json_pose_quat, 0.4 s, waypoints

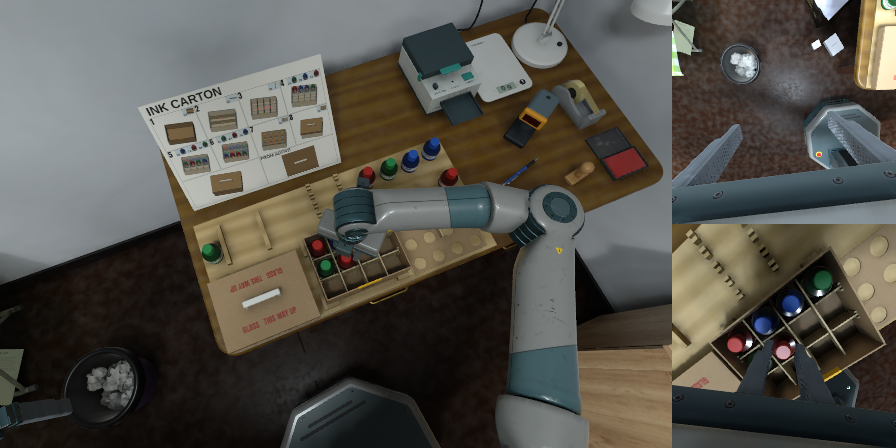R 550 -234 101, 0 1 -100, -78 -62 0, 33. L 498 393 299, 0 0 -100, 0 -100 0, 128. Base. Camera 358 -89 993, 28 -16 -95, -48 -88 1
{"right": {"position": [0.550, -0.234, 0.101], "rotation": [0.003, -0.901, 0.433, 0.001], "gripper": 0.033}, "left": {"position": [0.498, 0.393, 0.299], "rotation": [0.000, -1.000, 0.000, 0.001], "gripper": 0.128}, "base": [0.000, 0.000, 0.000]}

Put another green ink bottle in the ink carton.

{"right": {"position": [0.607, -0.311, 0.120], "rotation": [0.000, -0.901, 0.434, 0.001]}}
